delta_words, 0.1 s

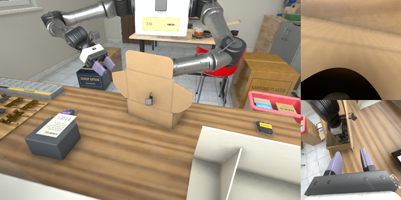R -177 282 676, 69 61 -39, -50 1 -87, 48. L 30 451 638, 0 100 0, -87 0 49, 13. Base. Camera 480, 0 54 84, 100 -1 0

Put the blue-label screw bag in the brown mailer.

R right 0 L up 7 open 27
